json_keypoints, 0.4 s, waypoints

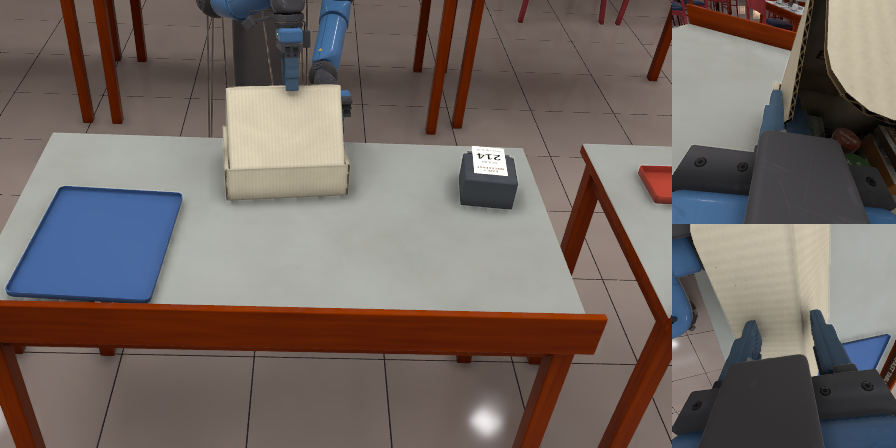R 538 78 222, 31 3 -95, 95 9 31, 54. L 561 189 118, 99 10 -7, 10 -99 1, 6. Base. Camera 2048 32 1045, -77 9 -63, 7 100 5
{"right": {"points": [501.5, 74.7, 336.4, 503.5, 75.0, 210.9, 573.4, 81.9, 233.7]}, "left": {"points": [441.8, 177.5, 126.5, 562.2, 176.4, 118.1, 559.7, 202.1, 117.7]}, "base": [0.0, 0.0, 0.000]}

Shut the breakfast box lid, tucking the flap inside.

{"right": {"points": [533.8, 76.5, 311.2, 526.4, 75.8, 186.9, 590.7, 82.1, 200.6]}, "left": {"points": [443.9, 178.5, 128.3, 563.9, 180.7, 118.2, 561.8, 201.1, 118.0]}, "base": [0.0, -0.1, 0.000]}
